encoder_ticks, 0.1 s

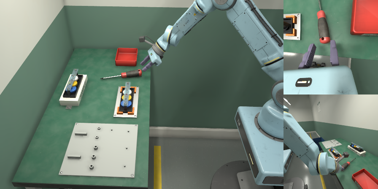R joints 48 49 6 96 68 38 46, 591 -352 50, 69 15 -71, 21 -98 0, 42. Torso joints 439. Base. Camera 555 698 741, 3 -76 -65, -100 -4 0
2593,2603,2120,3135,2816,2479,2574,42,439,0,0,2048

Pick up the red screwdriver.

2593,2602,2120,3136,2817,2478,2574,42,439,0,0,2048
